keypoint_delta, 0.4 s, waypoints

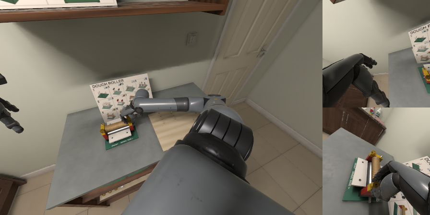R -207 579 416, 0 100 -1, -100 0 1, 16, tips 17 31 123, 25 63 125, 6 64 125, -13 40 60. L -476 281 209, 0 100 0, 80 0 -61, 96, tips 17 13 122, 29 -106 123, 6 -107 125, -18 -107 121. Base. Head -53 47. Camera 711, 0 73 68, 100 0 0

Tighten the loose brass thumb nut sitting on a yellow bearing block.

R500499498476500487519500518t503518494i499489497m500489495r500501498 L501500500499500499499499499 B500500500
